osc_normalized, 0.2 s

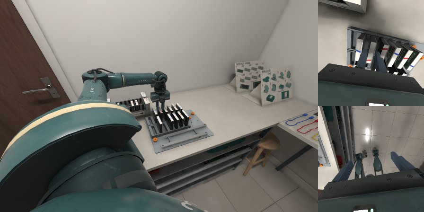R 398 -124 313, 0 0 -100, 0 -100 0, 110. L 410 511 116, 0 0 -100, 95 -30 0, 23. Base. Head 54 36. Camera 81 71 537, 48 65 -59, 81 -59 0

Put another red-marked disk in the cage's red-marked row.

[0.000, 0.000, 0.000, 0.000, 0.000, 0.000, -1.00, 0.001, 0.000, -0.085, 0.000, 0.000, 0.000, 0.58, 0.000, 0.000, 0.000, 0.000, 0.000]
